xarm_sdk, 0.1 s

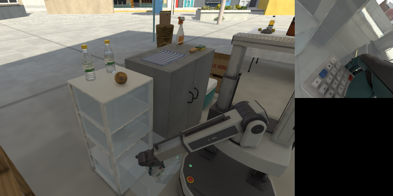R 281 -400 16, 2 14 -99, -100 8 -1, 93, tips 16 -8 122, 21 102 119, 4 100 123, -12 101 121, -28 94 102. Camera 870 53 1093, -63 -57 -53, -66 75 -1
arm.set_servo_cartesian([281.2, -400.1, 16.4, -179.2, 7.9, -94.5])
arm.set_gripper_position(850)
arm.move_thumb(15.8, -8.3, 122.1)
arm.move_index(20.7, 101.6, 119.3)
arm.move_middle(3.8, 99.9, 122.6)
arm.move_ring(-12.4, 101.0, 120.6)
arm.move_little(-28.2, 93.9, 102.4)

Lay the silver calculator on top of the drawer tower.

arm.set_servo_cartesian([281.5, -400.4, 18.2, -179.5, 8.2, -94.5])
arm.set_gripper_position(721)
arm.move_thumb(15.0, 33.2, 120.8)
arm.move_index(20.7, 84.3, 123.0)
arm.move_middle(4.7, 75.8, 121.2)
arm.move_ring(-12.1, 98.2, 121.4)
arm.move_little(-28.2, 94.4, 102.0)
